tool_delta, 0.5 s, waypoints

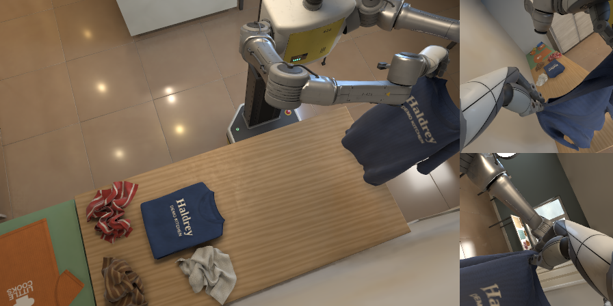R 650 932 602, 57 82 -7, 57 -33 75, 0, tips 17 41 135, 24 55 136, 7 53 136, -11 51 132. L 719 932 407, -9 100 -3, 94 9 33, 0, tips 17 -41 135, 26 -54 136, 7 -54 136, -11 -51 132. Base. Camera 2459, 0 94 33, 100 0 0

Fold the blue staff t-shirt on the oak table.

R493518519500500501500t503526489i497484494m499492496 L498527503499500500501t503474489i495514495m499509495r500499500 B500500500
